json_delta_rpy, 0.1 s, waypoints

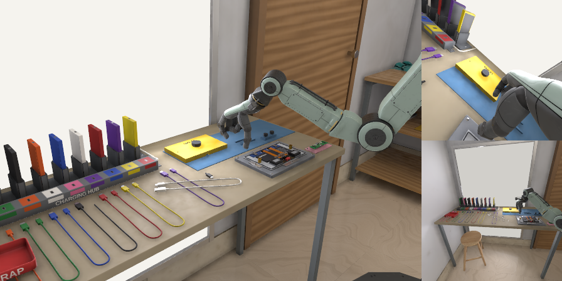R 660 -241 860, 2 0 -100, 76 -64 2, 45, tips 20 7 149, 21 92 136, 8 52 90, -14 48 80. Base. Camera 767 991 1388, -2 -92 -39, -100 1 1

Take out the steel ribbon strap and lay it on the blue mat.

{"arm": {"position": {"x": -119.7, "y": 31.3, "z": 0.0}, "rotation": {"roll": -0.1, "pitch": 0.4, "yaw": -10.2}, "grip": 0.12, "thumb": {"thumb_x": 2.8, "thumb_y": 25.1, "thumb_z": -19.6}, "index": {"index_x": 3.0, "index_y": -16.8, "index_z": -5.1}, "middle": {"middle_x": 0.0, "middle_y": 0.2, "middle_z": -0.4}, "ring": {"ring_x": 0.0, "ring_y": -0.1, "ring_z": -0.6}}, "base": {"forward": 0.0, "left": 0.0, "turn_left": -0.1}}
